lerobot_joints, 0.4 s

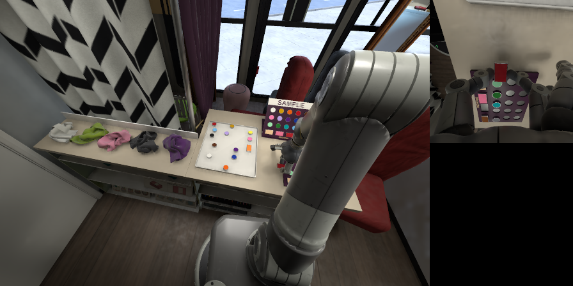R joints 7 21 -15 125 0 40 -34, 464 -147 66, 2 0 -100, 99 -10 2, 25, tips 0 -27 175, 30 114 165, 0 21 178, -30 113 166. Torso joints 758. Base. Camera 15 164 771, 62 6 -78, 10 -99 0
{"j1.pos": 6.6, "j2.pos": 20.5, "j3.pos": -15.2, "j4.pos": 125.4, "j5.pos": 0.1, "j6.pos": 39.7, "j7.pos": -33.7, "grip.pos": 16, "thumb_x.pos": 0.0, "thumb_y.pos": -26.6, "thumb_z.pos": 175.5, "index_x.pos": 30.3, "index_y.pos": 113.6, "index_z.pos": 165.4, "middle_x.pos": 0.0, "middle_y.pos": 21.5, "middle_z.pos": 177.7, "ring_x.pos": -30.3, "ring_y.pos": 112.8, "ring_z.pos": 165.5, "t1.pos": 757.9, "forward.pos": 0.0, "left.pos": 0.0, "turn_left.pos": 0.0}

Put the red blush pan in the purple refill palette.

{"j1.pos": 18.4, "j2.pos": 21.4, "j3.pos": -16.4, "j4.pos": 124.3, "j5.pos": 0.7, "j6.pos": 40.5, "j7.pos": -47.3, "grip.pos": 6, "thumb_x.pos": 0.0, "thumb_y.pos": -24.6, "thumb_z.pos": 174.8, "index_x.pos": 30.3, "index_y.pos": 114.0, "index_z.pos": 164.9, "middle_x.pos": 0.0, "middle_y.pos": 18.1, "middle_z.pos": 176.8, "ring_x.pos": -30.3, "ring_y.pos": 112.9, "ring_z.pos": 165.4, "t1.pos": 758.0, "forward.pos": 0.0, "left.pos": 0.0, "turn_left.pos": 0.0}
